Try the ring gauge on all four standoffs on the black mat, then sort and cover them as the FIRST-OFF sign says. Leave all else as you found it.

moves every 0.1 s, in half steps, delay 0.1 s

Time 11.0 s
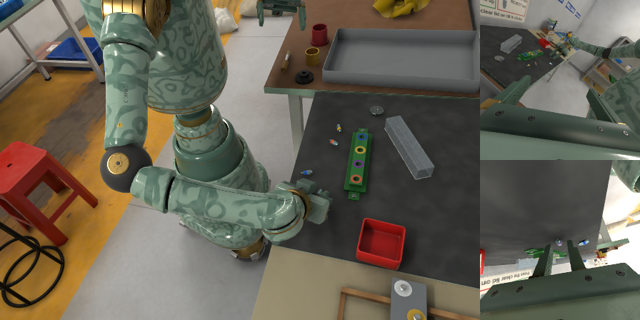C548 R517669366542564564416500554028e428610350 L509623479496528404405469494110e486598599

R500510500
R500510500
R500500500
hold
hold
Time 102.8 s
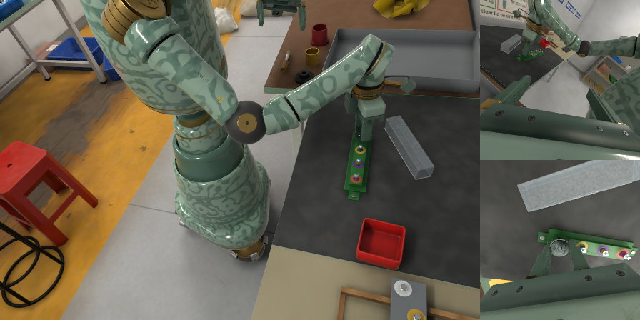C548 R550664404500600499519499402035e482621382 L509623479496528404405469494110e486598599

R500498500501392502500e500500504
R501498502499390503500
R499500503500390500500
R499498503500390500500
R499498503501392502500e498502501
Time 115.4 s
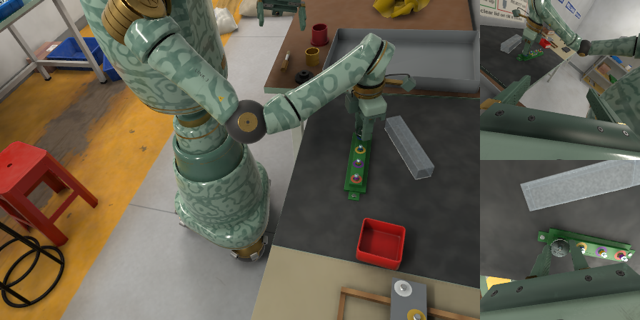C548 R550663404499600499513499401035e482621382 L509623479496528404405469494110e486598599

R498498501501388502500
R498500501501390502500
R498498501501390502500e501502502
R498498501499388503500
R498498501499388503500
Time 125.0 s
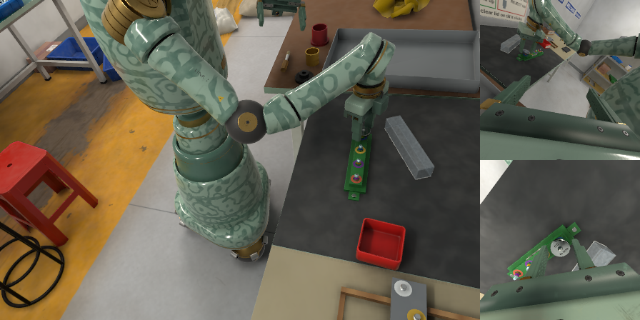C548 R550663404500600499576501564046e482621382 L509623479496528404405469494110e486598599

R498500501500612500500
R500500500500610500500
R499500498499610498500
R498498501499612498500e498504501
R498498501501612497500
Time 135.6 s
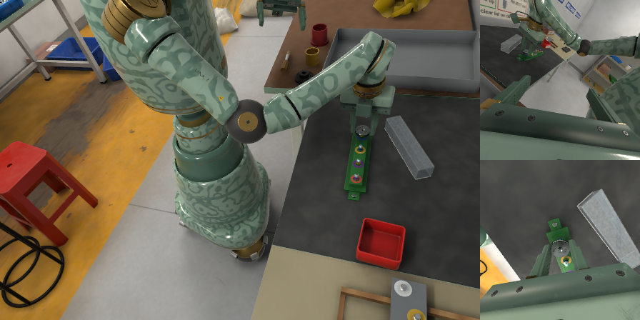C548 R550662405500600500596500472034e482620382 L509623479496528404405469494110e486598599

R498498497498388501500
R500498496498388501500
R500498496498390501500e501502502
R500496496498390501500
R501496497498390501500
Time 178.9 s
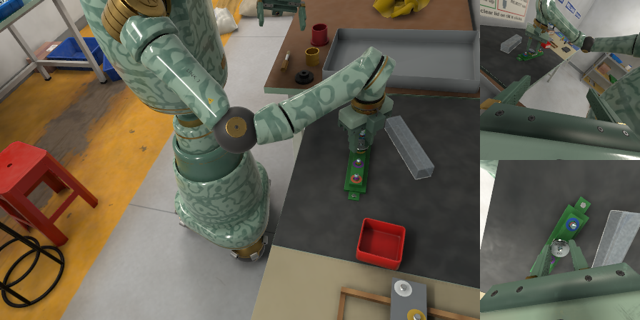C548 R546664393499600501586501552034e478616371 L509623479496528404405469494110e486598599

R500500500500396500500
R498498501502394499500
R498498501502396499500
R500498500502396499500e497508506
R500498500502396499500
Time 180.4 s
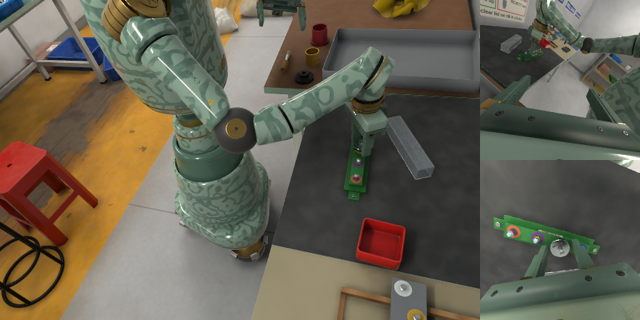C548 R546664393499600500491500600046e478617372 L509623479496528404405469494110e486598599

R500500500500612500500
R499500498498612501500e500500500
R499500498498610501500
R498500501500612500500
R498498501500612500500
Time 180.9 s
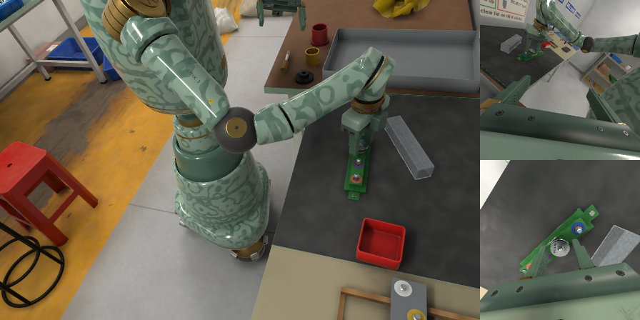C548 R546664393499600501581501558046e478616371 L509623479496528404405469494110e486598599

R500498500498612501500
R500500500498612501500e501498502
R500500500500612500500
R498498501500610500500
R498498501498610501500
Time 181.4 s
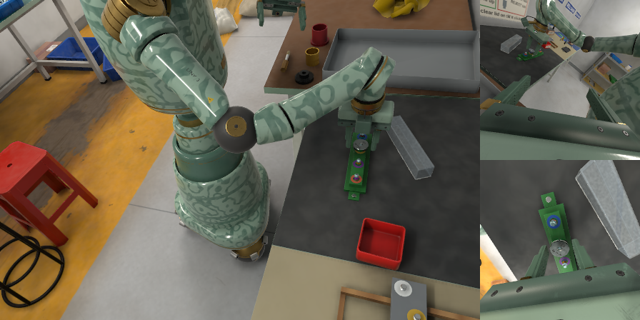C548 R546664393499600501591501458046e478615371 L509623479496528404405469494110e486598599

R500498500498612501500
R500500500500612500500
R500500500500612500500e499500498
R499498498500612500500
R498500501498612501500
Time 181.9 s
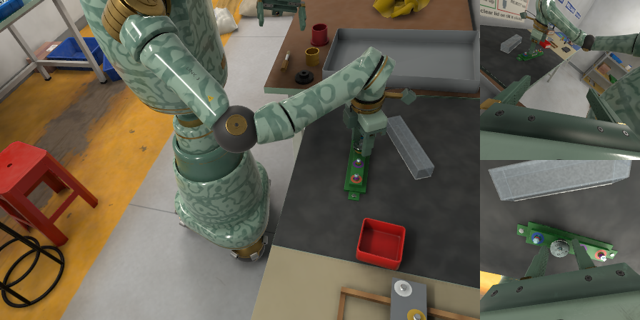C548 R546664393499600501519501402046e478614370 L509623479496528404405469494110e486598599

R498498501498612501500
R498498501500610500500
R500498500500610500500e499500498
R500500500500612500500
R500500500500612500500
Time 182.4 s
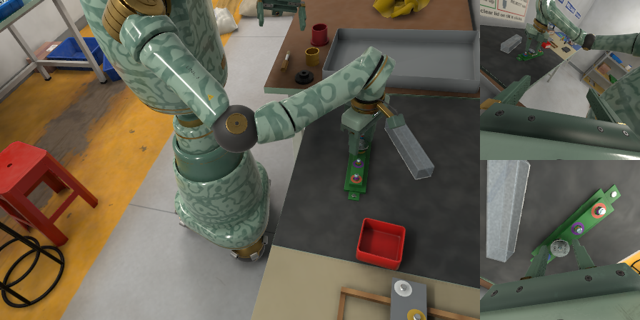C548 R546664393499600501419499442046e478612369 L509623479496528404405469494110e486598599

R500498500500590500500
R498500501500546500500
hold
hold
R499498498500500500500
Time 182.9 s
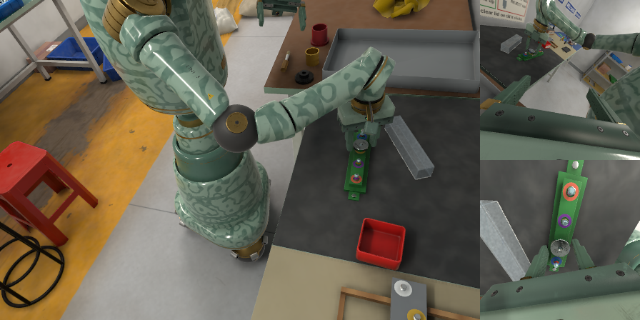C548 R546664394499600501400499490046e479612368 L509623479496528404405469494110e486598599

hold
hold
R498498501
R498496501500500500478
hold
R500498500500490500500
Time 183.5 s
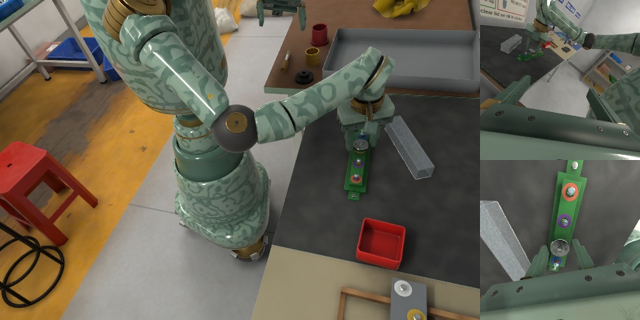C548 R546663394499600501400499491037e478611368 L509623479496528404405469494110e486598599

R500498500500452500500
R500498500500412500500
R500498500500392500500e497508506
R498500501502388499500
R498500501502388499500
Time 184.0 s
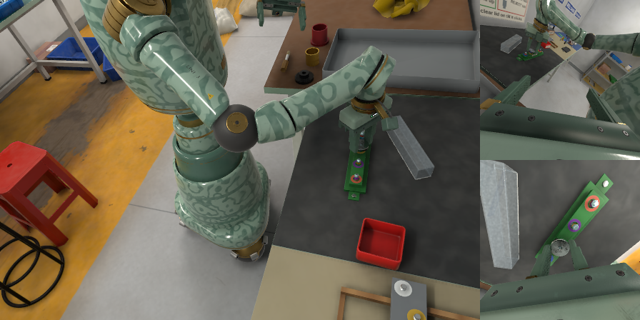C548 R546663393499600501420499440034e479612369 L509623479496528404405469494110e486598599

R500498500500388500500
R500498500500388500500
R500498500502388499500
R500498500502390499500e497510506
R498498501500390500500
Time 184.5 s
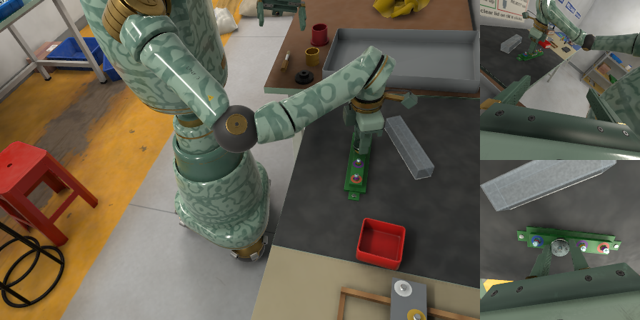C548 R546663393499600501513501401034e478613369 L509623479496528404405469494110e486598599

R498500501500388500500
R500500500502388499500
R500498500502388499500
R498498501502388499500
R498498501500388500500e498508508
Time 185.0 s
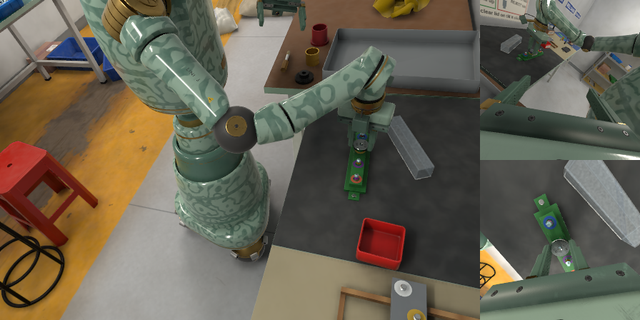C548 R546663393499600501592501461034e478614370 L509623479496528404405469494110e486598599

R498498501500388500500
R498498501502390499500
R498500501502388499500
R498500501500388500500
R498498501500388500500e499506505
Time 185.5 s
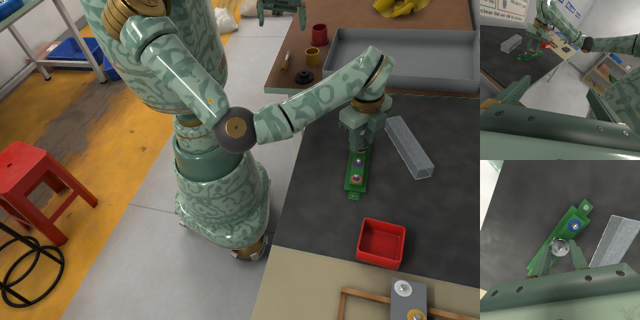C548 R546663393499600501580500560034e478616371 L509623479496528404405469494110e486598599

R498498501503390501500
R498498501503388501500
R498498501500388500500
R498498501500388500500e499506505
R497498499500388500500
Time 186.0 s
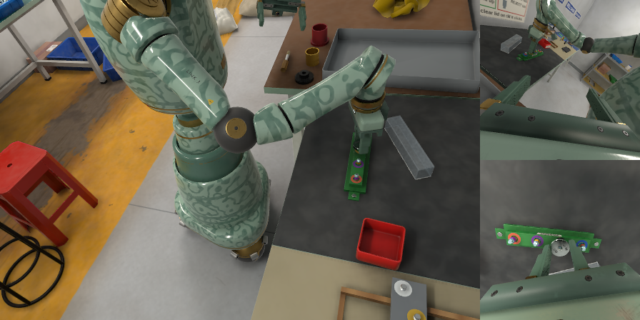C548 R546663394499600500487499599034e478617372 L509623479496528404405469494110e486598599

R497498499502396499512
R499500498501436502500
R500500500501486502500
R500498500500544500500
R500498500500588500500
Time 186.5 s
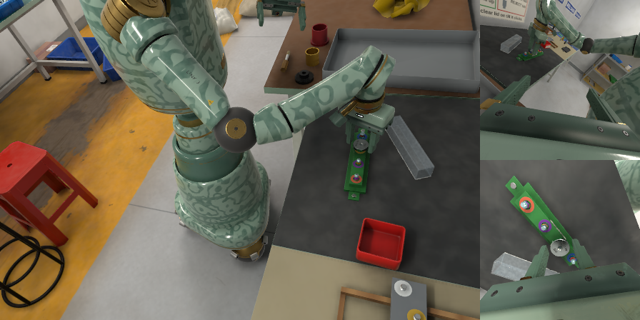C548 R546663393499600500426499568046e478617373 L509623479496528404405469494110e486598599

R498498501500606500500e500502500
R498500501498610501500
R500500500498608501500
R499498498500608500500
R498498501499610498500
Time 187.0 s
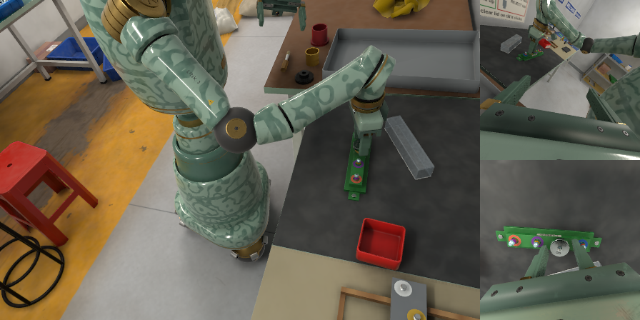C548 R546663393499600501511500599046e478617372 L509623479496528404405469494110e486598599

R500498500498610501500
R500500500498610501500e501498502
R500500500500608500500
R498500501500608500500
R499500498498608501500
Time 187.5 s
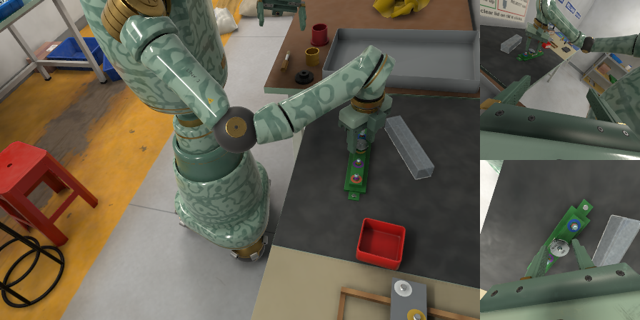C548 R546663394499600501591500542046e478616371 L509623479496528404405469494110e486598599

R499498498498610501500
R500498500500610500500
R498498501500610500500e500500500
R498500501500608500500
R501500502500608500500
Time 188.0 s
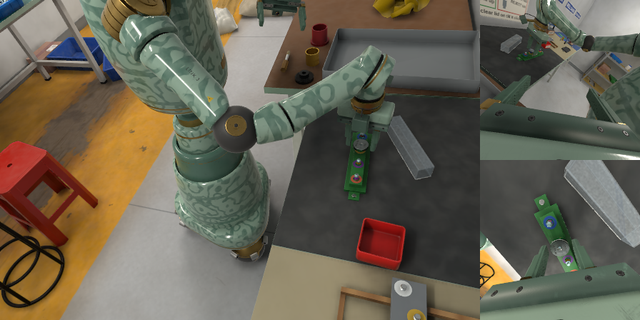C548 R546663393499600501583501444046e478614370 L509623479496528404405469494110e486598599

R500498500498608501500
R499498498498610501500
R498500501500610500500
R498500501500608500500
R500498500500608500500e501500497
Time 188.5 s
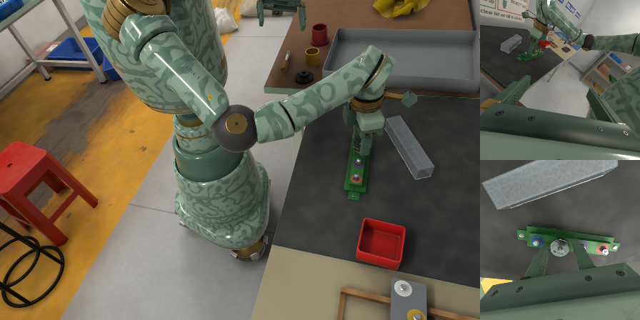C548 R546663394499600500495500400046e478613369 L509623479496528404405469494110e486598599

R500498500500610500500
R498500501500610500500
R499498498500610500500
R500498500500608500500
R500500500498608501500
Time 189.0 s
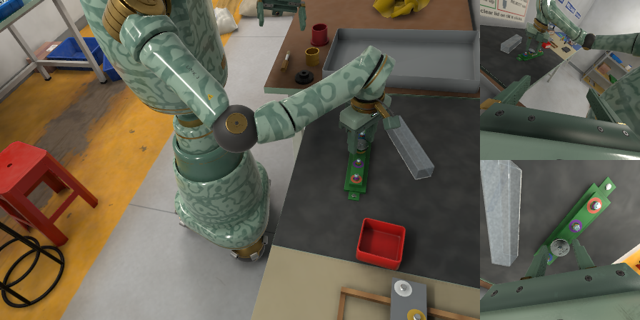C548 R546663393499600501412500452046e478612368 L509623479496528404405469494110e486598599

R500500500498602501500e500500500
R498498501500564500500
R498498501500522500500
hold
R500500500500500500500
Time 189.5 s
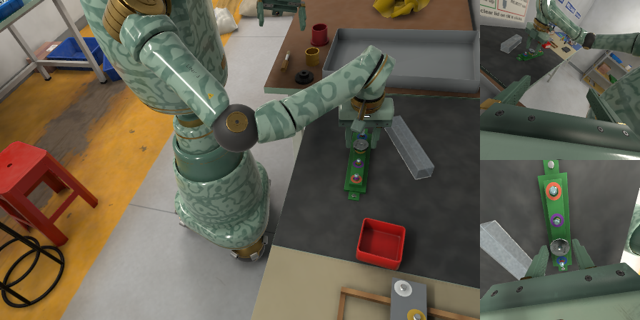C548 R546663394499600501402499519046e479611368 L509623479496528404405469494110e486598599

R500500500500500500478
hold
R497498499500490500500
R500498500502452499500
R500498500502412499500
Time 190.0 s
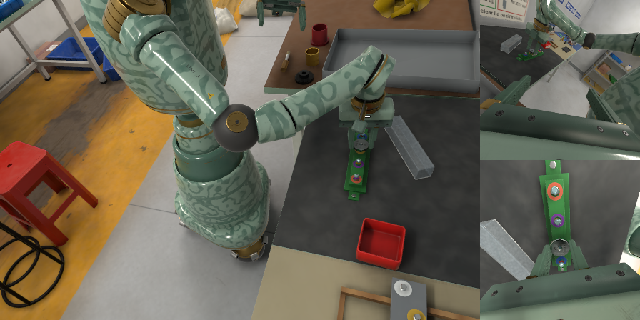C548 R546663393499600501401499512034e479611368 L509623479496528404405469494110e486598599

R500498500500392500500
R500498500499388498500
R500498500502388499500e497508506
R500498500502388499500
R500500500500388500500
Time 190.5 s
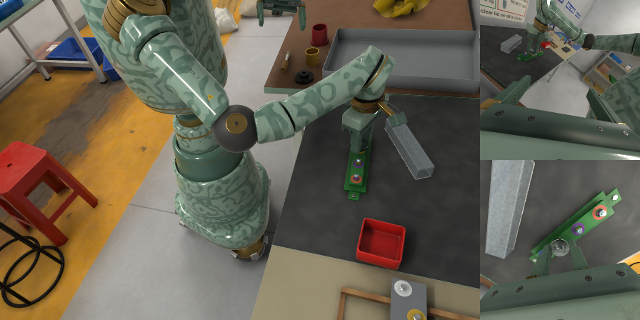C548 R546663393499600501437500423034e478612368 L509623479496528404405469494110e486598599

R500500500500388500500
R500498500502390499500
R500498500502390499500e498508504
R498498501500390500500
R498498501500388500500
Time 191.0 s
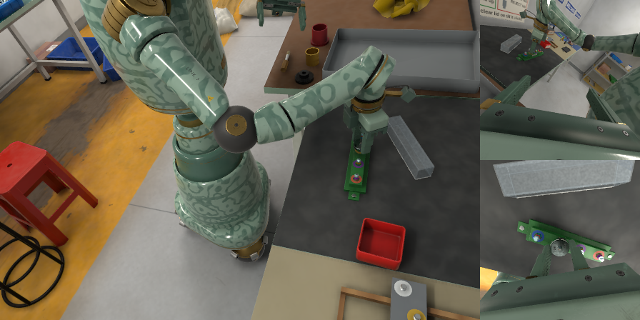C548 R546663393499600501534501406034e478613369 L509623479496528404405469494110e486598599

R498500501502388499500
R498500501502388499500
R498498501502388499500e498508508
R498498501500388500500
R498498501500390500500
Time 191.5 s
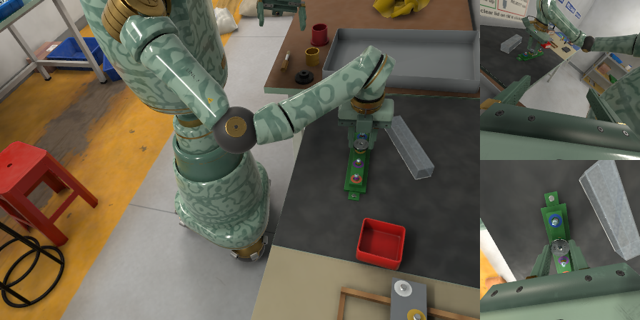C548 R546663393499600501599501483034e478615370 L510623479496528404405469494110e486598599

R498500501500388500500
R498500501501388502500
R498498501501388502500e500508507
R498498501503388501500
R498498501502388499500
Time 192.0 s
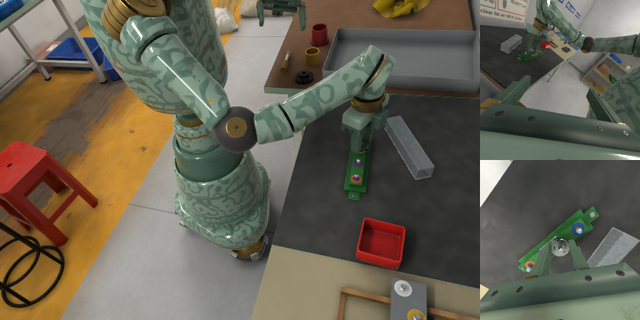C548 R546663393499600500564500577034e478616372 L510623479496528404405469494110e486598599

R498498501502390499500
R497498499500390500500
R497498499500388500500e501506506
R497498499500388500500
R497500499500388500500
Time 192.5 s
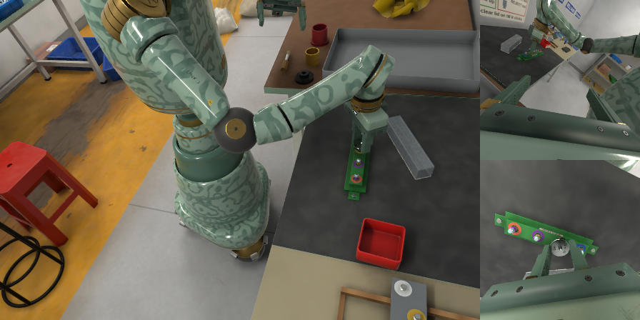C548 R546663394499600501466499594034e477617372 L509623479496528404405469494110e486598599

R497500499501396502513
R499498498501436502500
R500498500500486500500
R500498500500544500500
R498500501500588500500e501502502
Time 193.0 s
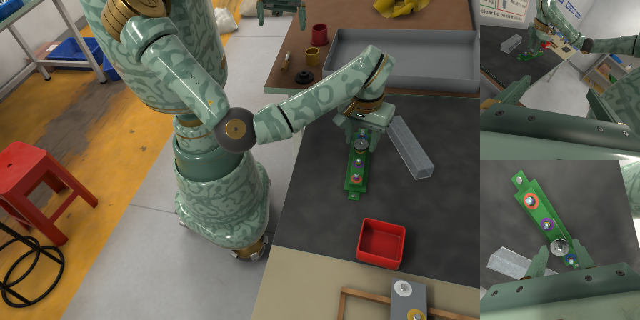C548 R546663393499600501420499560047e477617373 L509623479496528404405469494110e486598599

R500500500498608501500
R498500501498612501500
R499498498500612500500
R500498500500610500500
R500498500498612501500e500500500
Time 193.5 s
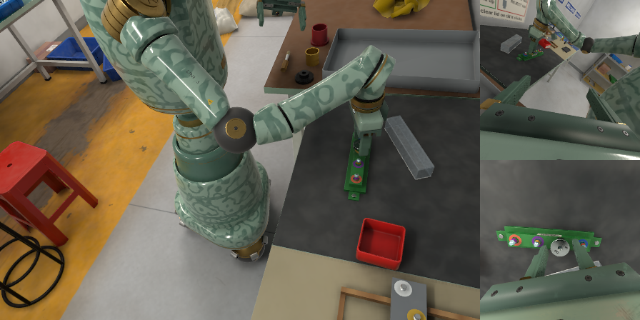C548 R546663393499600501512499599047e477617372 L509623479496528404405469494110e486598599

R500498500498612501500
R498500501500612500500
R500500500499612498500
R500500500498610501500
R498498501498610501500
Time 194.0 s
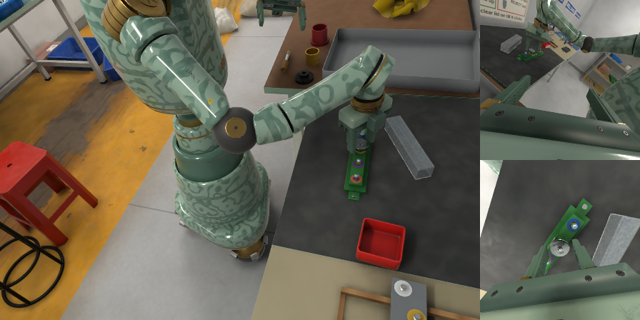C548 R546663393499600501592500540047e478616371 L509623479496528404405469494110e486598599

R498498501500612500500
R499500498500612500500e500500500
R499500498500610500500
R498500501500610500500
R500498500498610501500
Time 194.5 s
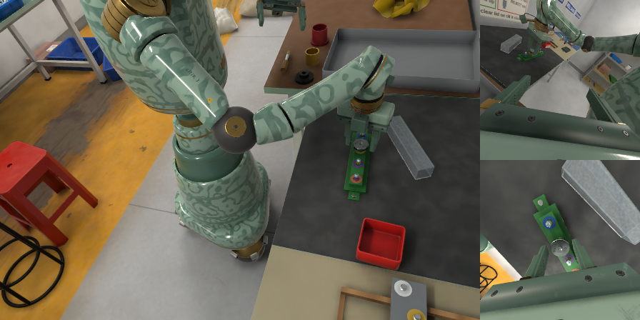C548 R546663393499600501581501441047e478615370 L509623479496528404405469494110e486598599

R500498500498612501500
R500498500500612500500
R498498501500612500500
R498500501500612500500e500500500
R500500500500610500500
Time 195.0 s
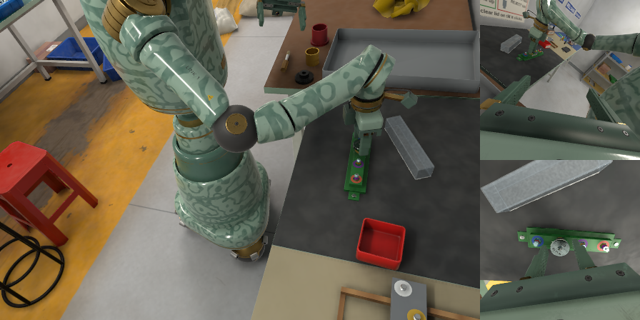C548 R546663393499600500489500401047e478613369 L509623479496528404405469494110e486598599

R500500500500610500500
R500498500500612500500
R498498501500612500500
R498498501500610500500
R500500500500610500500e500498500
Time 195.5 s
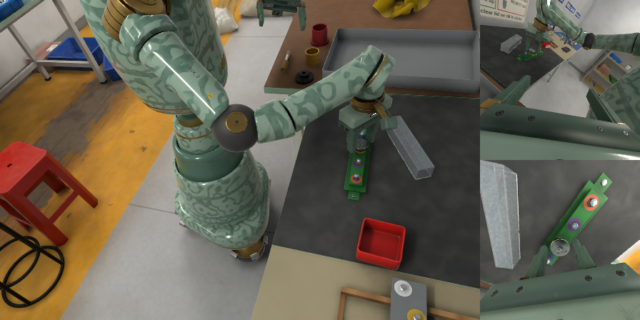C548 R546663394499600501409499459047e478611368 L509623479496528404405469494110e486598599

R499500498498604501500
R497500499498566501500
R500498500
hold
hold
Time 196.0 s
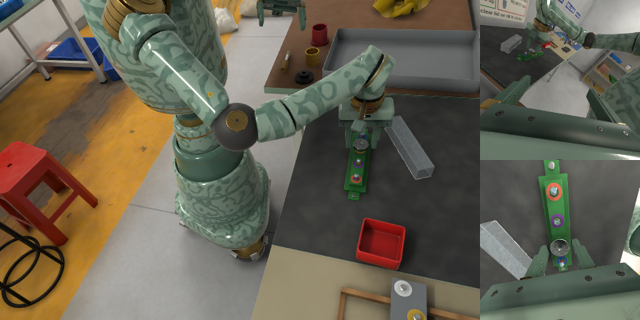C548 R546663393499600500402499518047e479611368 L509623479496528404405469494110e486598599

R498498501500498500478
R498498501500490500500
R499500498502452499500
R499500498502412499500
R499500498500394500500
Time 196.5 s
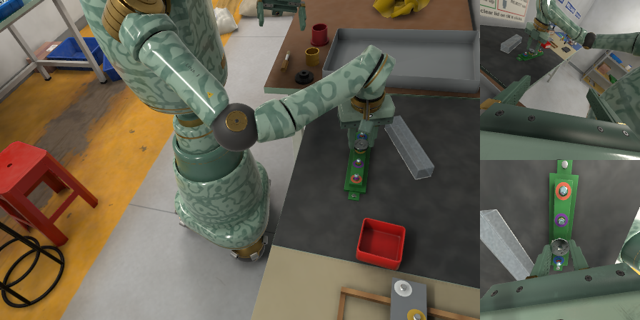C548 R546663394499600501400499494034e479611368 L509623479496528404405469494110e486598599

R500500500500390500500e499510505
R500500500500388500500
R500500500502388499500
R500500500502390499500
R500500500500390500500
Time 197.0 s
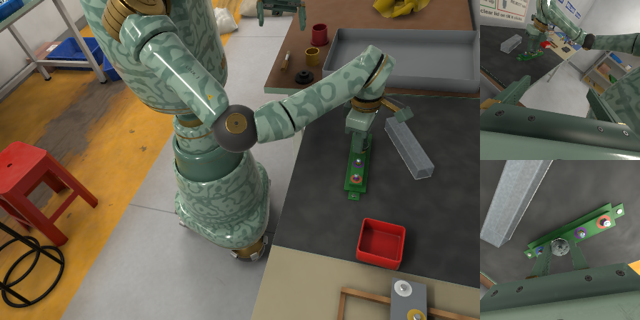C548 R546663393499600501455500411034e478612369 L509623479496528404405469494110e486598599

R500500500500388500500e500510507
R500500500502388499500
R500500500502388499500
R500500500502390499500
R499500503500390500500
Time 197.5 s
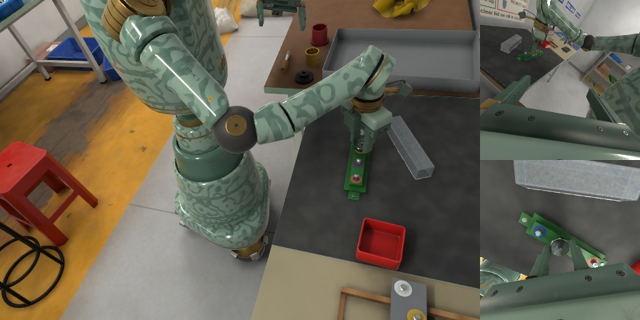C548 R546663393499600501554501416034e478614370 L509623479496528404405469494110e486598599

R499500503500388500500e498508508
R498500501502388499500
R498500501502390499500
R498500501502388499500
R498500501500388500500
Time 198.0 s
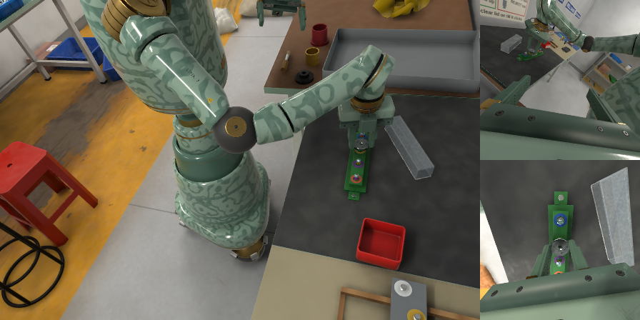C548 R546663393499600500600501504034e478615371 L509623479496528404405469494110e486598599

R498500501500390500500e500508507
R498500501501388502500
R498500501501388502500
R498500501500390500500
R498500501502390499500e499508505
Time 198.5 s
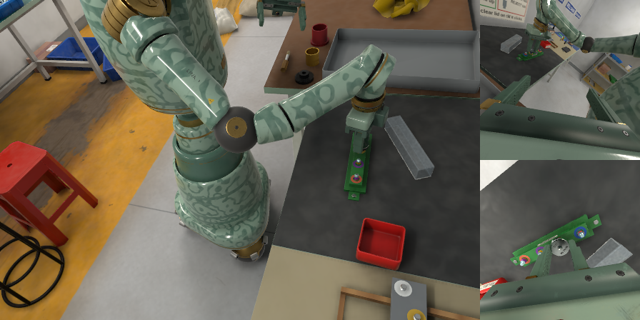C548 R546662393499600500546500589034e478616372 L509623479496528404405469494110e486598599

R497500499503390501500
R497498499501388502500
R497498499500388500500
R497498499500388500500e500506507
R497498499500396500513
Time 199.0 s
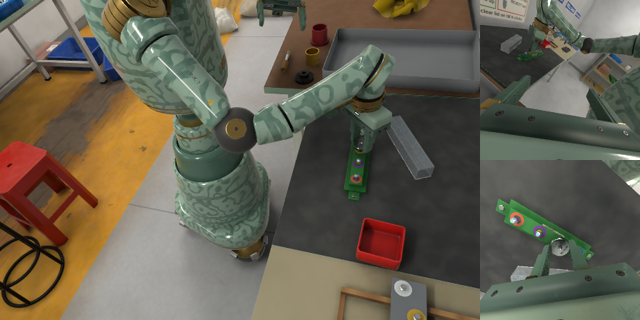C548 R546662394499600501447499585034e478617372 L509623479496528404405469494110e486598599

R499500498500436500500
R499500498500486500500
R500498500500544500500
R498498501500590500500
R498500501500608500500
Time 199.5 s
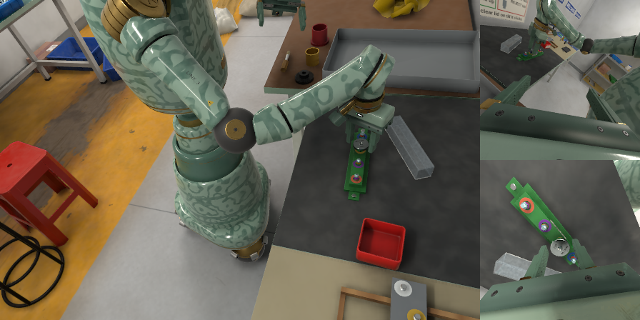C548 R546662393499600501428499569047e477618373 L509623479496528404405469494110e486598599

R500500500498612501500
R500498500498612501500e503500501
R500498500500610500500
R498500501500610500500
R500498500500612500500
